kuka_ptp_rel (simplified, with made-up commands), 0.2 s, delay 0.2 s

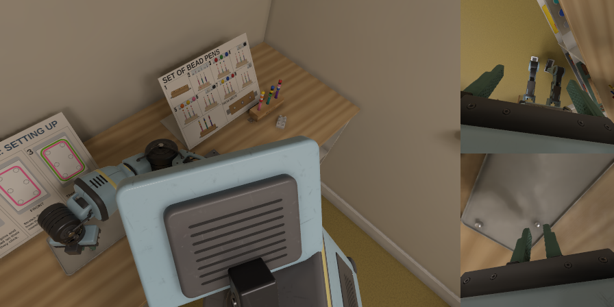R joints 111 29 -73 86 -102 100 -43, 582 -161 827, 1 0 -100, -99 -12 -1, 22. L joints 152 38 -78 124 125 -100 92, 339 135 1044, 0 0 -100, 0 -100 0, 110. Torso joints 309. Base. Camera 217 66 1741, -4 -55 -83, -100 -5 8

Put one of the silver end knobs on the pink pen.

R: PTP_REL {A1 -1.48, A2 0.11, A3 -0.69, A4 -0.24, A5 -1.16, A6 -1.62, A7 -0.38}
